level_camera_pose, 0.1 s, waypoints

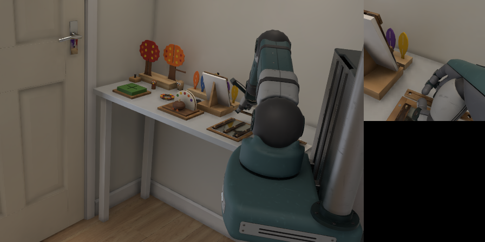R 298 629 1652, -37 86 34, 63 -3 77, 3, tips 18 34 106, 19 58 108, 7 44 64. Base. Camera 681, 3 39 92, 100 -9 0
R575657663463586534563497577003t500500500i500500500m500500500 B500500500

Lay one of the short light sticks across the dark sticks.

R574663663460587530565504576000t500503498i500497498 B500500499
